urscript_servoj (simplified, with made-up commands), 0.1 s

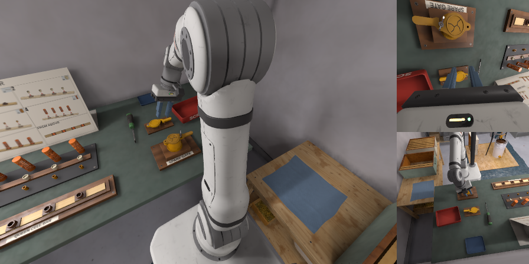R joints 11 9 109 23 68 -26, 497 -7 141, 0 36 -93, -8 93 36, 30. Torso joints 390. Camera -7 107 562, 59 -33 -73, -49 -87 0
servoj([0.1944, 0.1565, 1.9028, 0.3957, 1.1821, -0.4467])
rq_move(186)
set_torso([0.390])

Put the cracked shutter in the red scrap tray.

servoj([0.3294, 0.1315, 1.9478, 0.4834, 1.2747, -0.1342])
